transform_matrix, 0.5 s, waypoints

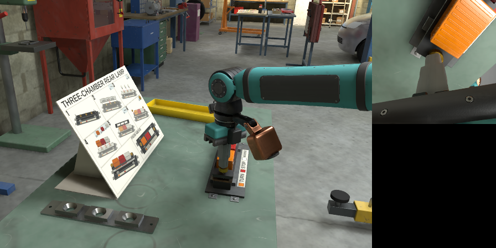R 342 -391 89, 0 0 -100, -92 -40 0, 0. Camera 604 386 546, -18 -90 -39, -98 18 3
matrix: 0.400 -0.917 -0.001 0.342 -0.917 -0.400 0.002 -0.391 -0.002 0.000 -1.000 0.089; gripper: 0.000

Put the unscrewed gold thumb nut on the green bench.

matrix: -0.532 -0.847 -0.003 0.341 -0.847 0.532 0.003 -0.391 -0.001 0.005 -1.000 0.102; gripper: 0.034
